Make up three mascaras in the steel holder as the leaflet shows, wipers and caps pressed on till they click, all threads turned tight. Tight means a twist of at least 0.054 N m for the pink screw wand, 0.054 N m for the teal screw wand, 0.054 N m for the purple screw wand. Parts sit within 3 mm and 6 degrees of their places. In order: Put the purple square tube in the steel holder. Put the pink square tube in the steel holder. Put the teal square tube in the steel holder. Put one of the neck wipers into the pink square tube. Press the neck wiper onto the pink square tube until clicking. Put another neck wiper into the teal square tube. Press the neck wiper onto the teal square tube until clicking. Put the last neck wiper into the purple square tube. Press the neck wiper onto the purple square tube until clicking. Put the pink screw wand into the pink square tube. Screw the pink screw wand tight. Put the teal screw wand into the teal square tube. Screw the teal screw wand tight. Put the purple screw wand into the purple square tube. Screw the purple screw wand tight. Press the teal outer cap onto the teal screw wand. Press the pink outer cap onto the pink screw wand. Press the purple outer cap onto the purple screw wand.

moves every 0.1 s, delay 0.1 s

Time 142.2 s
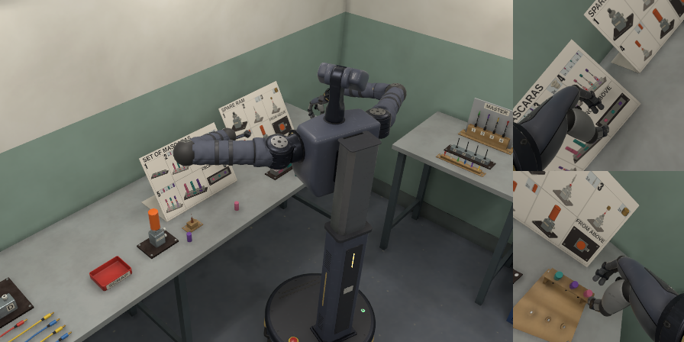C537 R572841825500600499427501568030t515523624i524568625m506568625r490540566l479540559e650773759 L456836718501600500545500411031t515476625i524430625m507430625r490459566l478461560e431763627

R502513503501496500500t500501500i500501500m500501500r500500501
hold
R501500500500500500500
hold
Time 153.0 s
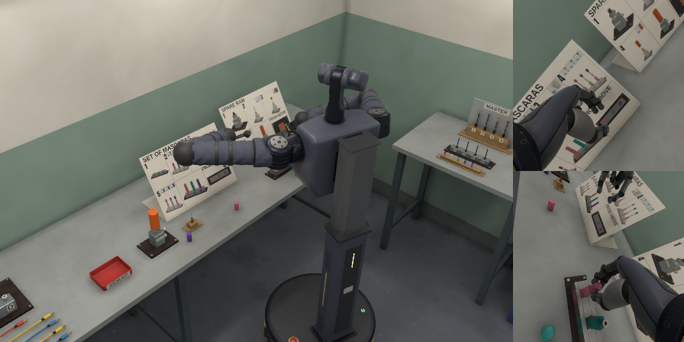C537 R521854754498600501400498500009t515535624i524559625m506558625r490543556l478541551e622784766 L456836718501600500545500411031t515476625i524430625m507430625r490459566l478461560e431763627

R500500499500536500500
R500500499500544500500
R499500499500550500500
R498500499500554500500e465530490
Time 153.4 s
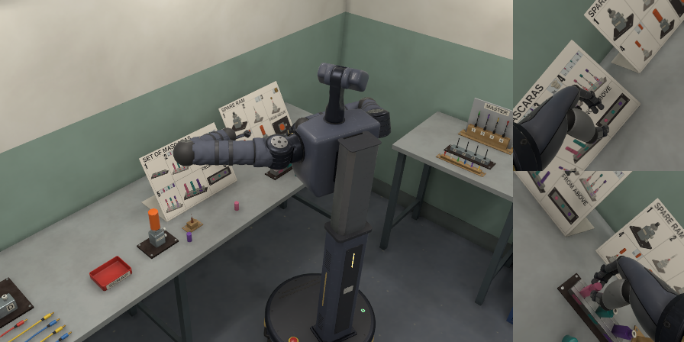C537 R521854753498600502413498549009t515535624i524559625m506558625r490543556l478541551e621792764 L457836718501600500545500411031t515476625i524430625m507430625r490459566l478461560e431763627

R498500499500557500500
R498500499501558499500e448527484
R498500499500556499500
R498500499500551499500e452517481
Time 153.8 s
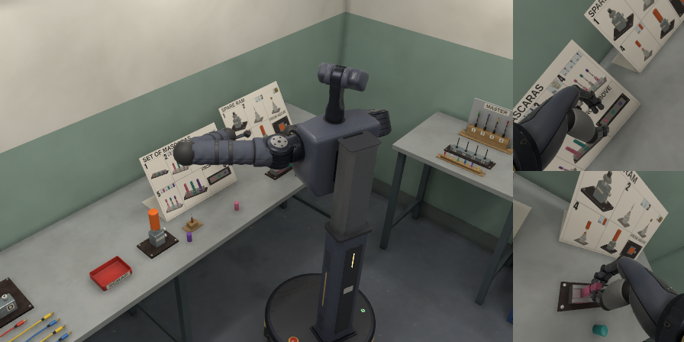C537 R520854753499600502486498599009t515535624i524559625m506558625r490543556l478541551e600807756 L456836718501600500545500411031t515476625i524430625m507430625r490459566l478461560e431763627

R499501499500546498500e454491493
R500500499500531498500e467478502
R500499500500513499500
hold
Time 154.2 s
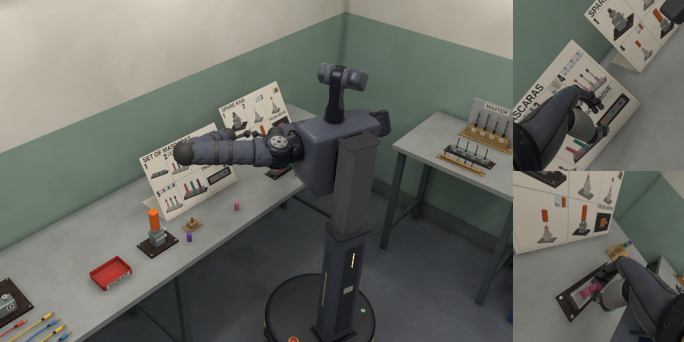C537 R520854753501600503530497595009t515535624i524559625m506558625r490543556l478541551e588804754 L456836718501600500545500411031t515476625i524430625m507430625r490459566l478461560e431763627

hold
hold
hold
Rt502509497i498494498m500497499e498494502
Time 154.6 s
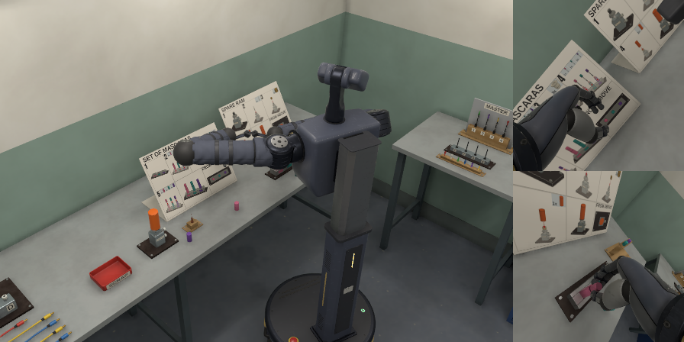C537 R520854753501600502531497595009t515535624i524559625m506558625r490543556l478541551e587804754 L456836718501600500545500411031t515476625i524430625m507430625r490459566l478461560e431763627

R500499500t500502500i500499500m500499500
Rt500499500i500501500m500501500
R501499500500497500500t500498500i500503500m500503500
R501500500500477500500t500497500i500504500m500504500e515488511
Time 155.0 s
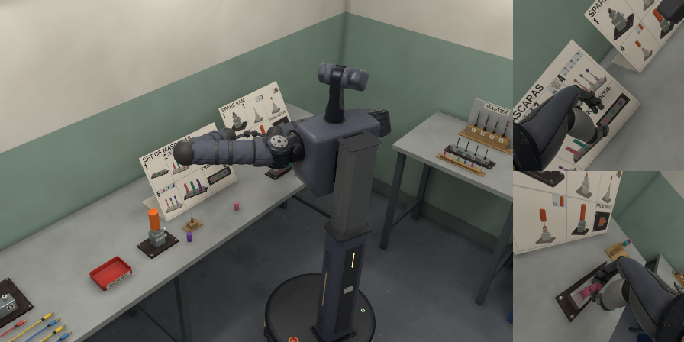C537 R520854753501600502530497595012t514534624i524561626m506559625r490543556l478541551e587802755 L456836718501600500545500411031t515476625i524430625m507430625r490459566l478461560e431762627

R501501500500456500500t500494500i500506500m500507500r500499501l500499501
R502500500500446500500i500505500m500506500r500499502l501498503e543474521
R503499499500444500500t501496500r500498506l501498505
R502498499500443500500t501498500r500499504e550472515
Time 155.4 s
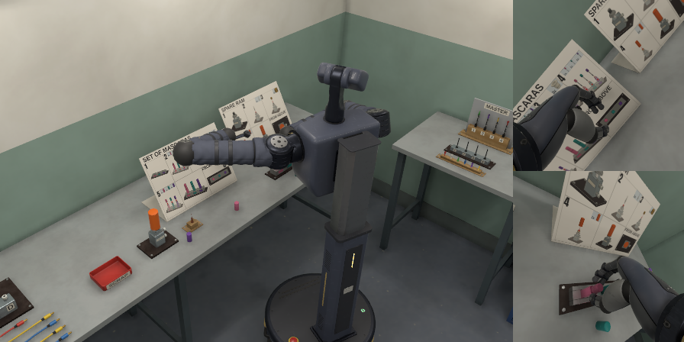C537 R520854753500600503469497595023t514528624i524567626m506566625r490542557l478540552e598795761 L456836718501600500545500411031t515476625i524430625m507430625r490459566l478461560e431763627

R502499500499443500500r501497504
R501499500499444500500t500499500r500499505l500501503e538468508
R501499500499446500500l500500504
R501498501500458501500
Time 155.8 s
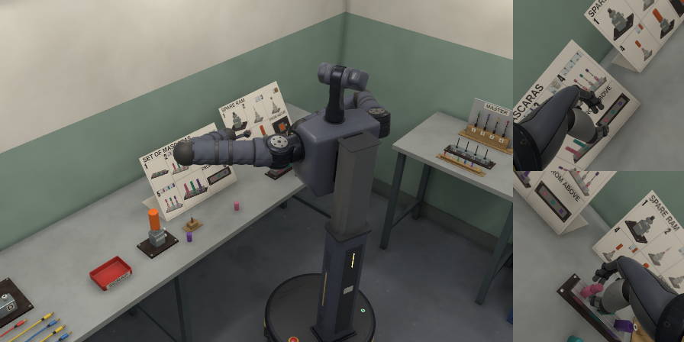C537 R521854753500600502406499533026t515527624i524567626m506567625r490540564l478540558e617779767 L456836718501600500545500411031t515476625i524430625m507430625r490459566l478461560e431763627

R500498502500472502500
R500499501499479501500r500500501e492474502
R500499500499480500500
R500499501500481500500
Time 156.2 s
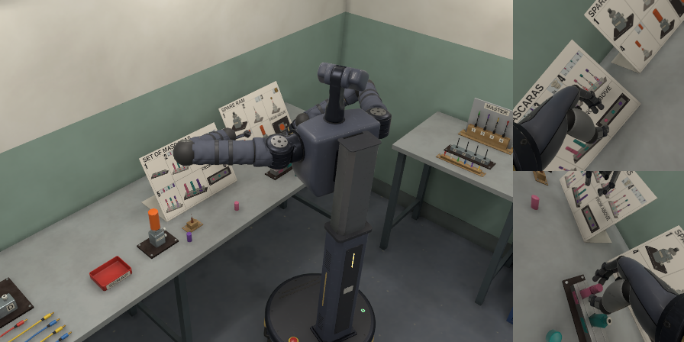C537 R521853753498600501400498497026t515527624i524567626m506567625r490540566l478539559e615767768 L456836718501600500545500411031t515476625i524430625m507430625r490459566l478461560e431762627

R500500502500481500500e488484500 Le500500499
R499499502500480500500e499507501
R500500500500479500500e508527500
R501500499500479500500e510533499
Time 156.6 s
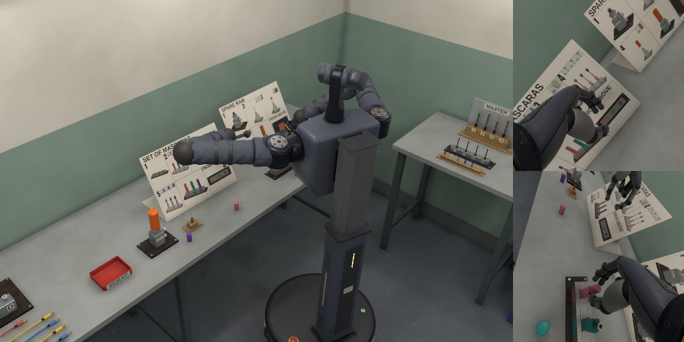C537 R520853754498600501405498469026t515527624i524567626m506567625r490540566l478539560e614768768 L456836717501600500545500411031t515476625i524430625m507430625r490459566l478461560e431762627

R501500500500479499500e505533498
R500499500500478500500e499530497
R499500500500468499500e490536494
R499500500500455499500
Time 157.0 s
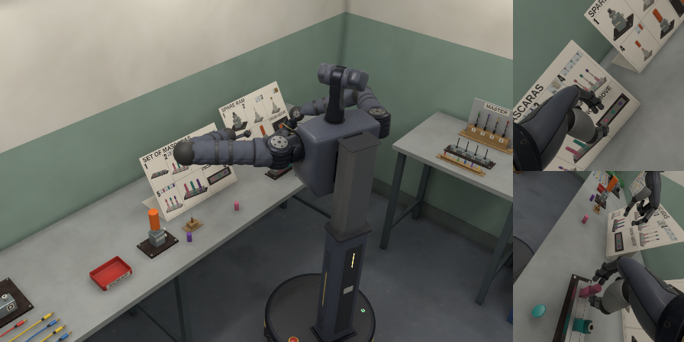C537 R521853754498600500422499437026t515527624i524567626m506567625r490540566l478539560e614782767 L456836717501600500545500411031t515476625i524430625m507430625r490459566l478461560e431762627

R500500501500446499500
R498499501500443499500
R498499500501443499500e441496490
R498499499501444499500
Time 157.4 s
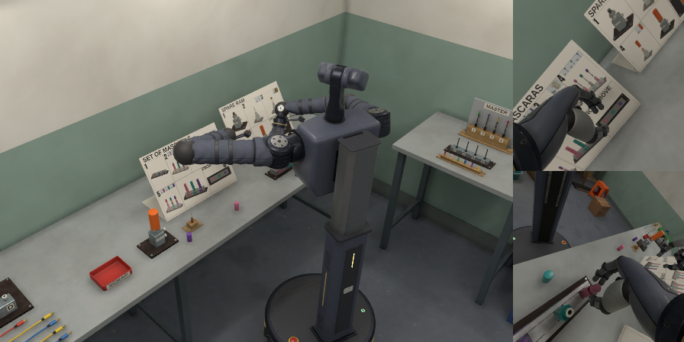C537 R520853754499600499481499402026t515527624i524567626m506567625r490540566l478539560e599787764 L456836718501600500545500411031t515476625i524430625m507430625r490459566l478461560e431762627

R499498500501460499500
R500499500501482498500
hold
hold
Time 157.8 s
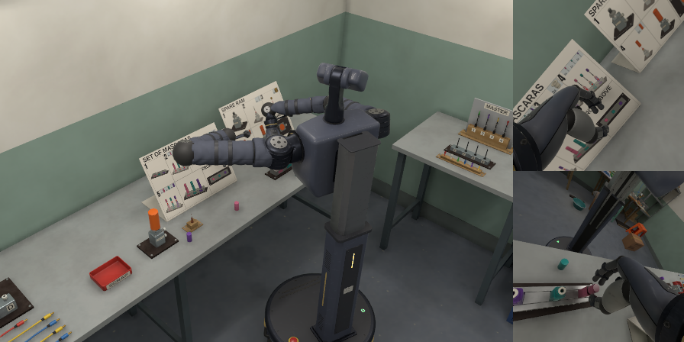C537 R520852754500600499527499404026t515527624i524567626m506567625r490540566l478539560e583786759 L456836717501600500545500411031t515476625i524430625m507430625r490459566l478461560e431762627

Rt500501500i500498500m500499500
Rt500504500i500494500m500496500
R499501500
R500501500t500504500i500494500m500496500
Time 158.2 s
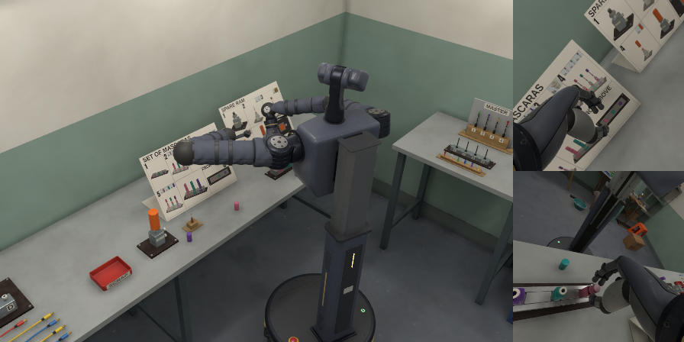C537 R520853754501600500527499404019t515529624i524563626m506564625r490540566l478539560e582786759 L456836717501600500545500411031t515476625i524430625m507430625r490459566l478461560e431762627

Rt500504500i500494500m500496500
Ri500494500m500496500
Rt500501500i499498499m500496500
Rt500499500i499499499m500495500
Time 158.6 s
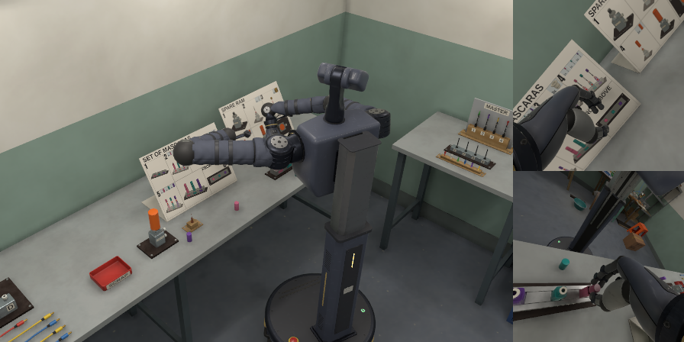C537 R520853754501600500527499404013t515531624i524558626m506560625r490540566l478539560e582786759 L456836718501600500545500411031t515476625i524430625m507430625r490459566l478461560e431762627

Rt500505499i499495499m500499500
Rt501513496i499492498m500497498r500500498l501500498
Rt502517495i499491497m500496497r500500497
Rt502511497i499493498m500497498l501500497
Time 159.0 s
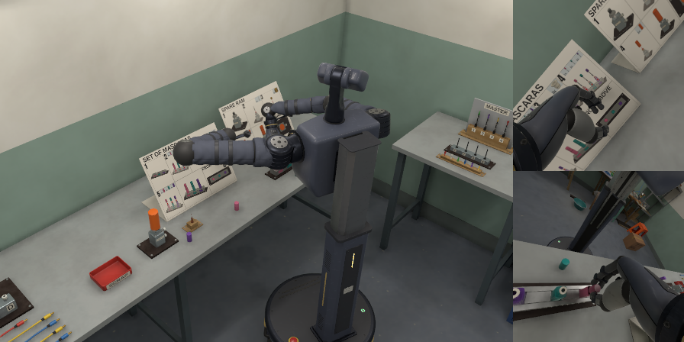C537 R520853754501600500527500404010t514533624i524558626m506558625r490540565l479539559e582786759 L456836718501600500545500411031t515476625i524430625m507430625r490459566l478461560e431762627

R500501500t502511497i498492498r500500497
Ri498492497m499496498r500500497l501500497
R500501500
R500501500500516501500t502512497i498492497r500500497l500500498
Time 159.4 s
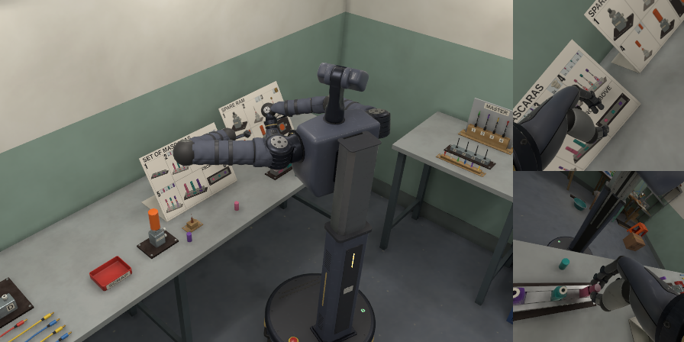C537 R520853754501600500527499404009t514533624i525557626m506558624r490540562l479539555e582786759 L456836717501600500545500411031t515476625i524430625m507430625r490459566l478461560e431762627

R500501500500539501500m500497499l500500498e538504512
R501501501500553501500t503513496r500501497l500500498
R501501501500556501500t504515495i497491497m500496498l500501498e556500512
R501502501500557501500t504517494i497489496m500494497r500501498
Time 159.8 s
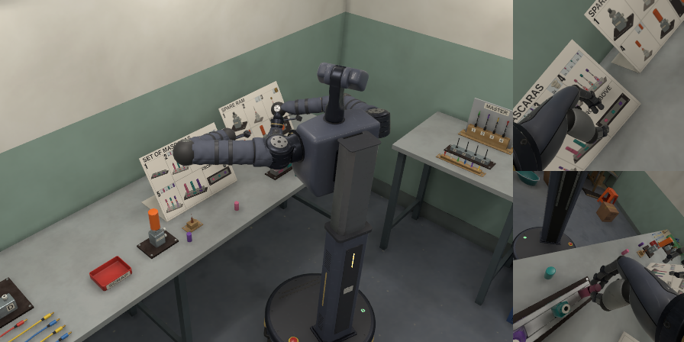C537 R520853754500600500462500408009t514534624i524558626m506558624r490540558l479540553e600787764 L457836718501600500545500411031t515476625i524430625m507430625r490459566l478461560e431762627

R500501501499557501500r500501498l500501499e548487507
R500501500499548501500m500495498l500501499e532475506
R500501500500534501500r500501499e516469505
R500501500500526501500e503466504
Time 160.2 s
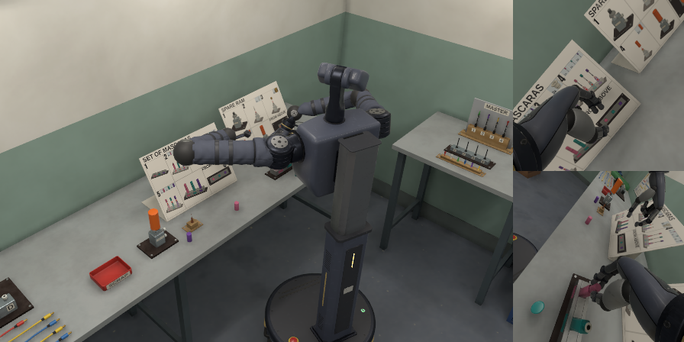C537 R520853754500600500412500452008t514534624i524558626m506558624r490541557l478541551e614778767 L457836717501600500545500411031t515476625i524430625m507430625r490459566l478461560e431762627

R500501500500524501500e495463503
R500501501500523500500r499502499l500501499
R500501500500521500500t503514495e483462499
R500501500500519500500t503516495
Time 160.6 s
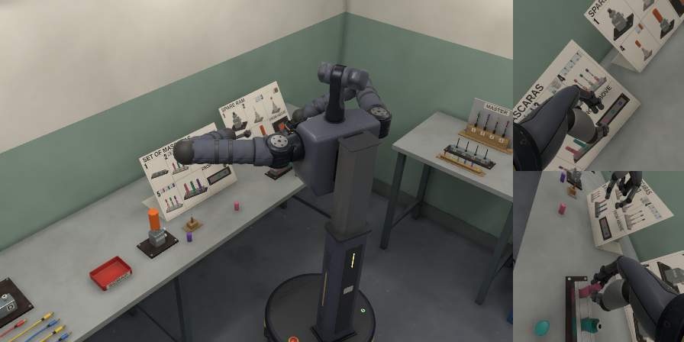C537 R520853754499600500402499480008t514534624i524558626m506558624r490542556l478542551e612767768 L456836717501600500545500411031t515476625i524430625m507430625r490459566l478461560e431762627

R501501499499518500500e502499500
R500501500499519500500
R500501501500519500500
R501501501501519500500
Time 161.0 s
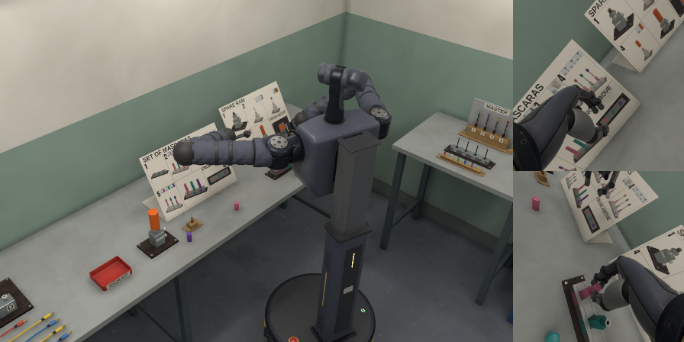C537 R520853754499600500401499510008t514534624i524558626m506558624r490543556l478542550e613767768 L457836718501600500545500411031t515476625i524430625m507430625r490459566l478461560e431762627

R500502500500528499500e506528499
R500502501500543499500
R499501501500554500500e483536496
R500501501501557500500t505516494
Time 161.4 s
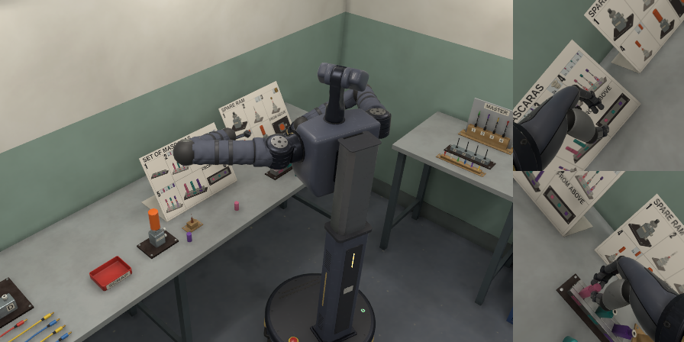C537 R520853754499600500421499562008t514534624i524557626m506558624r490543556l478542550e612780767 L456836717501600500545500411031t515476625i524430625m507430625r490459566l478461560e431762627

R500501500501558500500e458529491
R500501500500558499500
R500501499500557499500e453525484
R500501499500557498500e454522482
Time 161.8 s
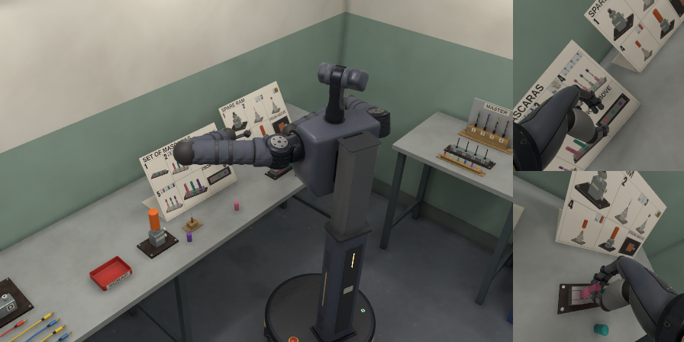C537 R520854754498600501492499600008t515534624i524558626m506558624r490543556l478542550e595791762 L456836717501600500545500411031t515476625i524430625m507430625r490459566l478461560e431762627

R500501498500543498500e465514485
R501501498500521498500
hold
hold
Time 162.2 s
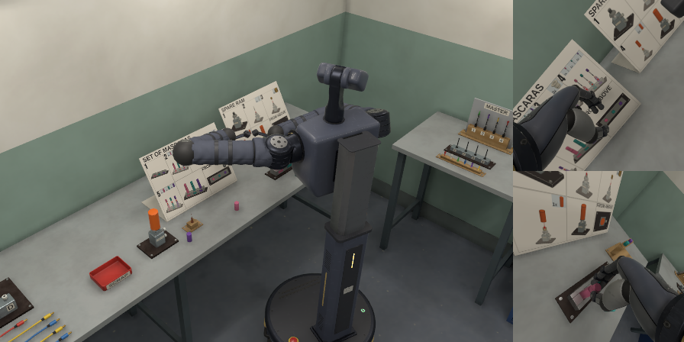C537 R520854754500600501531499595008t515534624i524558626m506557624r490543556l478542550e586795758 L456836717501600500545500411031t515476625i524430625m507430625r490459566l478461560e431762627

Rt503515495
R500500500t502507498i499494498m500498499
Rt500499500i500501500m500501500
Rt500498500i500502500m500502500
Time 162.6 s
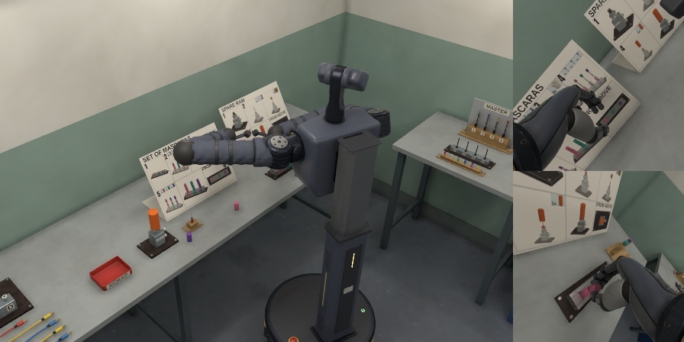C537 R520854754500600501531499595009t515534624i524558626m506558624r490543556l478542550e586795758 L456836717501600500545500411031t515476625i524430625m507430625r490459566l478461560e431762627

R500500500500496500500t500498500i500503500m500503500
R500500500500477501500t500497500i500504500m500504500e515488509
R500500501500457501500t500494500i500509499m500508500r500498502l501499502
R501500501500446500500t500495500i499507499m500506501r500499504l500499503e541475518
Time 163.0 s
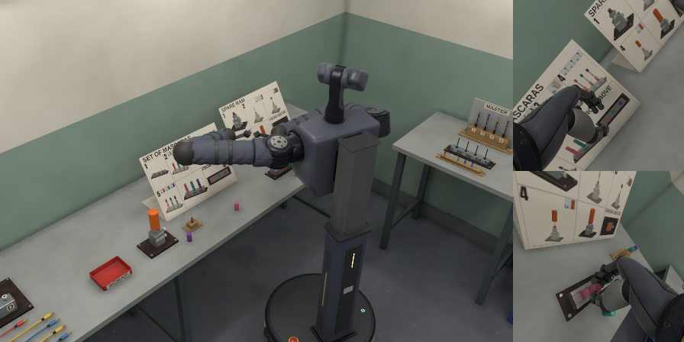C537 R520854754500600501509499600016t514531624i525562626m506561624r490543556l478542550e589793760 L456836717501600500545500411031t515476625i524430625m507430625r490459566l478461560e431762627

R501500500500443500500r500498507l501498506
R501499499499443501500l500499503e547474512
R501499499499443501500m500501500r500499503l501498504
R501499500500443501500i500499500m500501500r500500502l501499503e534468506
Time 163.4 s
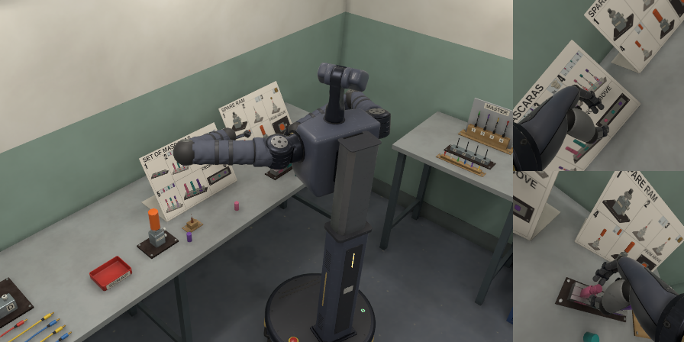C537 R520854754500600500426500567026t514526624i524568625m506567625r490541562l478540556e610780767 L456836718501600500545500411031t515476625i524430625m507430625r490459566l478461560e431762627

R501499500500446501500r500500502l501499503
R500498501500462501500r500500502
R499498502500479501500r500500502l500500502
R500499501499487501500l500500501
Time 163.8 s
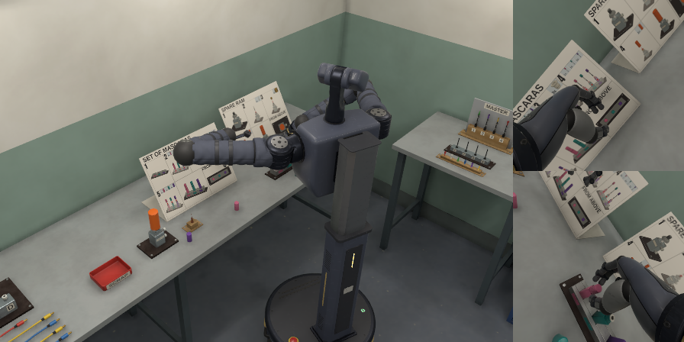C537 R520854754499600500402499518026t514526624i524567625m506567625r490541565l479539559e614770768 L456836718501600500545500411031t515476625i524430625m507430625r490459566l478461560e431763627

R500499500499489500500
R500500500500489500500
R500500499500489500500
R501500500500489500500
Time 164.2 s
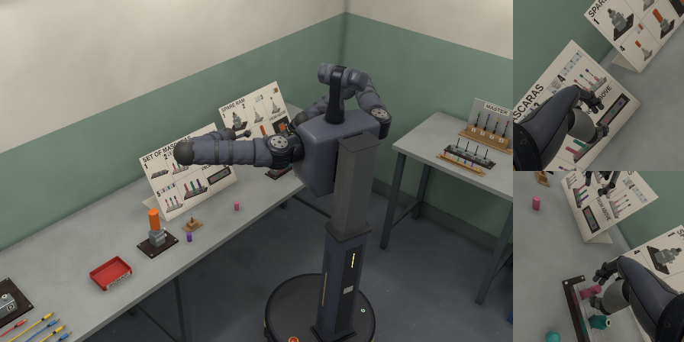C537 R520854754499600500400499501026t514526624i524567625m506567625r490541566l478539560e611763768 L456836718501600500545500411031t515476625i524430625m507430625r490459566l478461560e431763627

R500499500500489500500
R500499501500490500500e483480496
R499499501500490500500e494496499
R500501500500484500500
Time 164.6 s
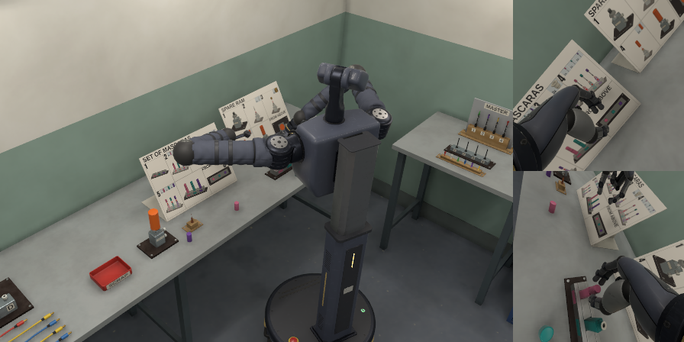C537 R520853754499600500401499486026t514526624i524567625m506567625r490541566l479539560e604753766 L456836717501600500545500411031t515476625i524430625m507430625r490459566l478461560e431762627

R500501499500478500500
R503500501500475500500e523553502
R501499501500474500500e512546498
R500500500500469500500e499542496
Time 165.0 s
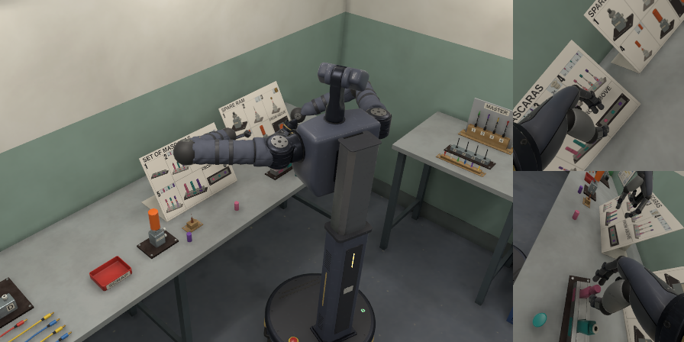C537 R520853754499600499410499456026t514526624i524567625m506567625r490541566l479539560e612770768 L457836718501600500545500411031t515476625i524430625m507430625r490459566l478461560e431762627

R500500500501458500500
R500500500501449500500
R500499501500445500500e450509493
R499500500500443500500
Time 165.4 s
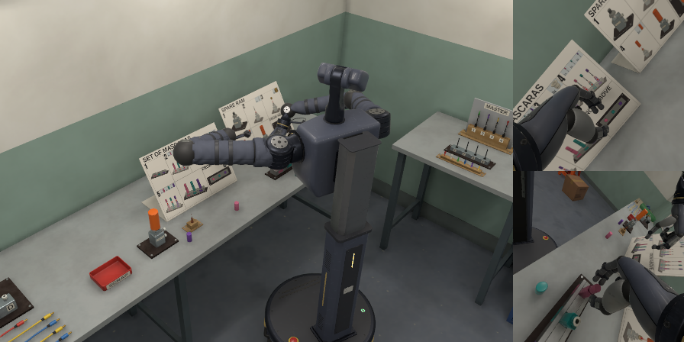C537 R521853754499600499454499411026t514526624i524567625m506567625r490541566l479539560e606784766 L456836718501600500545500411031t515476625i524430625m507430625r490459566l478461560e431762627

R499499500501443500500
R500499499501452499500e451494486
R500499500501473498500
R500500501501491499500
